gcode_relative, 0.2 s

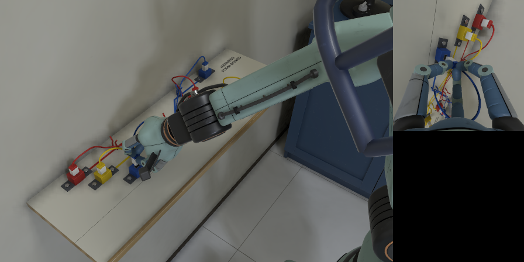R 504 124 72, 68 2 -73, 71 -25 66, 7, tips 0 -21 147, 9 -2 143, -3 -2 142. Base. Camera 65 558 728, 39 -60 -70, -84 -55 0

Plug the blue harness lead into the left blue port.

G91 G1 X-0.3 Y-0.3 Z-1.0 A0.3 B0.1 C-0.1 S7.4
